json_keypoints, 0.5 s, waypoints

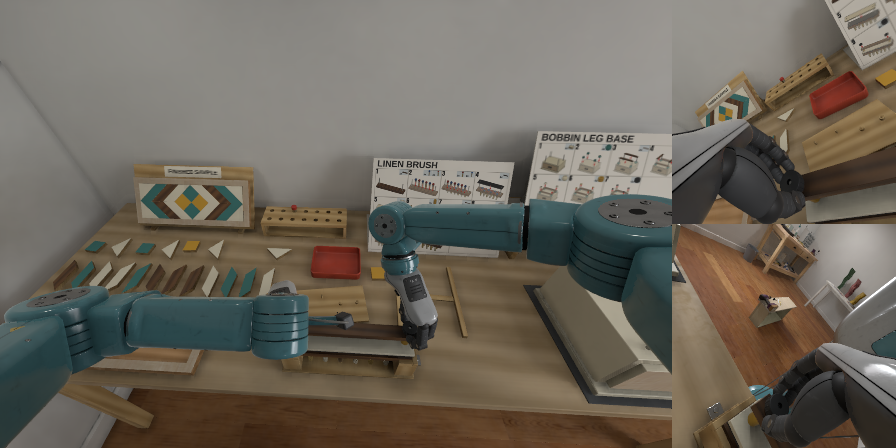R 390 -128 921, -1 0 -100, -93 -37 1, 23, tips 15 27 125, 22 65 125, 4 65 125. L 390 108 924, 1 -1 -100, -91 -41 -1, 22, tips 15 -27 124, 21 -67 126, 3 -63 124. Base. Camera 133 5 1425, 74 4 -67, 5 -100 0
{"right": {"points": [390.9, -127.9, 1041.5, 410.4, -120.0, 921.3, 370.1, -135.9, 921.6], "thumb": [15.5, 26.9, 124.5], "index": [21.7, 65.4, 125.1], "middle": [4.4, 65.0, 124.8]}, "left": {"points": [389.1, 108.4, 1044.1, 371.0, 99.2, 924.0, 409.7, 116.4, 924.3], "thumb": [14.5, -27.4, 124.1], "index": [21.1, -66.5, 125.5], "middle": [3.5, -63.0, 124.5]}, "base": [0.0, 0.0, 0.000]}

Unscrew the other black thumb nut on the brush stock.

{"right": {"points": [390.0, -129.1, 1044.3, 411.8, -140.6, 924.3, 368.1, -117.5, 924.3], "thumb": [16.4, 24.1, 124.5], "index": [21.8, 68.9, 125.2], "middle": [4.4, 68.4, 124.8]}, "left": {"points": [391.1, 106.5, 1046.4, 368.6, 117.4, 926.5, 413.2, 95.8, 926.4], "thumb": [14.8, -23.3, 124.2], "index": [21.1, -69.1, 125.5], "middle": [3.4, -66.3, 124.6]}, "base": [-0.1, 0.0, 0.000]}
